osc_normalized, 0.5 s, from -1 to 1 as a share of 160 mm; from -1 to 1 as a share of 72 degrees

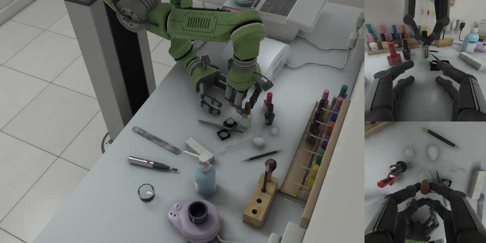R 485 -204 836, 0 0 -100, -34 -94 0, 11, tips 18 -13 146, 18 14 146, -18 5 145, -18 -5 145. L 419 -167 780, 85 -50 -18, -51 -86 0, 46, tips 18 31 147, 18 -31 146, -18 -31 146, -18 31 147. Camera 745 -928 1619, -37 56 -74, 88 47 -8

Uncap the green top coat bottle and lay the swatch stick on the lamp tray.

[-0.205, 0.054, 0.079, 0.002, 0.002, 0.319, 1.00, 0.000, 0.090, -0.066, 0.000, -0.107, -0.100, 0.000, -0.103, -0.105, 0.000, 0.100, -0.099, 0.000, 0.000, 0.000, 0.000, 0.000, 0.000, 0.27, 0.000, 0.000, 0.000, 0.000, 0.000, 0.000, 0.000, 0.000, 0.000, 0.000, 0.000, 0.000]
